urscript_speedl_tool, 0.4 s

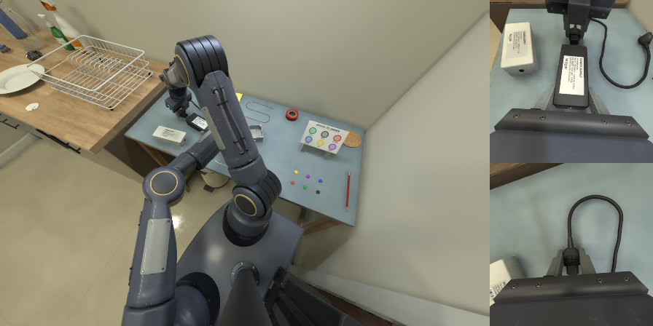R -316 587 608, -28 94 20, 58 0 81, 29. L -171 588 506, -61 67 43, 58 0 81, 60. Camera 610, 0 88 48, 100 0 0

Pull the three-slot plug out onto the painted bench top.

speedl(in_tool([0.005, 0.000, 0.001, 0.00, 0.00, 0.00]), a=5) # right
rq_move(254) # right
speedl(in_tool([0.000, -0.001, 0.000, 0.00, 0.00, 0.00]), a=5) # left
rq_move(139) # left
